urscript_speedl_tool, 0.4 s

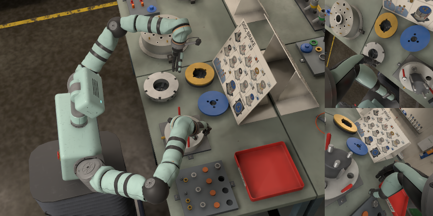R 51 1502 956, 0 100 0, 81 0 58, 33, tips 13 17 104, 17 63 105, 3 62 105. L -33 1396 1234, -10 69 -72, 19 -69 -69, 81, tips 13 11 103, 18 -89 104, 3 -90 105. Base. Camera 2545, -6 80 59, 100 7 0

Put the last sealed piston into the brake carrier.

speedl(in_tool([-0.184, 0.028, 0.166, -0.01, 0.01, 0.38]), a=5) # right
rq_move(149) # right
set_thumb([0.000, 0.000, 0.000]) # right
set_index([0.000, 0.000, 0.000]) # right
set_middle([0.000, 0.000, 0.000]) # right
speedl(in_tool([0.000, 0.000, 0.000, 0.00, 0.00, 0.00]), a=5) # left
rq_move(0) # left
set_thumb([0.000, 0.000, 0.000]) # left
set_index([0.000, 0.000, 0.000]) # left
set_middle([0.000, 0.000, 0.000]) # left
set_base([0.000, 0.000, 0.000])
